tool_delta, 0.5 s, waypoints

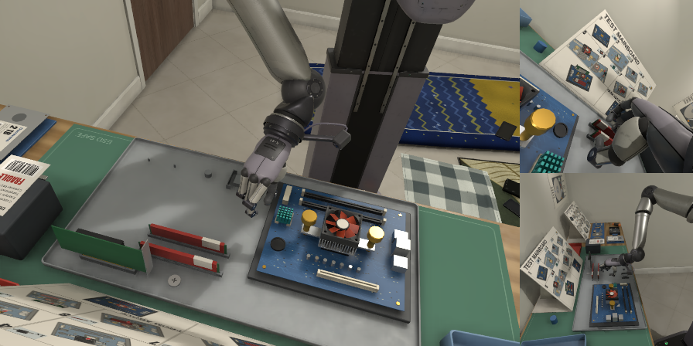R 27 478 372, -14 94 -32, -49 -35 -80, 18, tips 14 18 90, 14 60 91, 5 37 62, -8 34 55. Base. Camera 1361, 4 73 69, 100 -6 0

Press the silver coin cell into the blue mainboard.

R470561510487500544497t500502500i500498500m500500500r500500500 B500500500
